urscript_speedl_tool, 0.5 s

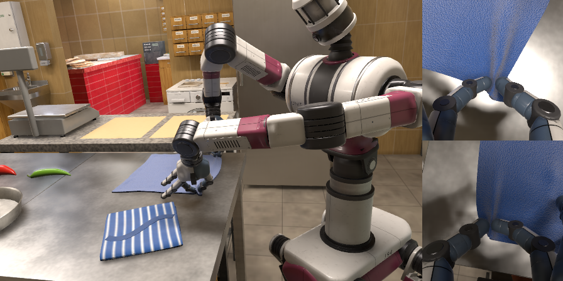R -18 468 1212, 0 87 -50, -100 -2 -4, 1, tips 0 -13 143, 23 78 145, 0 6 143, -23 92 137. L -82 467 928, -2 86 51, 100 0 3, 3, tips 0 12 145, 23 -98 133, 0 -9 147, -23 -98 133. Camera 446, -3 32 95, 100 8 0

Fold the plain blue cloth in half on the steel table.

speedl(in_tool([-0.001, 0.003, 0.001, 0.00, 0.00, 0.00]), a=5) # right
rq_move(255) # right
set_thumb([0.000, 0.003, -0.001]) # right
set_index([0.000, 0.000, 0.000]) # right
set_middle([0.000, 0.000, 0.000]) # right
set_ring([0.000, -0.005, 0.002]) # right
speedl(in_tool([0.000, -0.004, -0.001, 0.00, 0.00, 0.00]), a=5) # left
rq_move(255) # left
set_thumb([0.000, -0.020, -0.009]) # left
set_index([0.000, 0.007, 0.007]) # left
set_middle([0.000, 0.031, -0.015]) # left
set_ring([0.000, 0.008, 0.008]) # left
